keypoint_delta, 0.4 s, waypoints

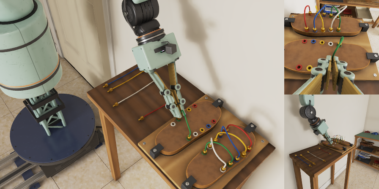R 117 683 526, 36 76 -54, -83 0 -56, 2. Base. Camera 760, 0 75 66, 100 0 0

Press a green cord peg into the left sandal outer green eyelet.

R500514500497501498504501503 B500500500
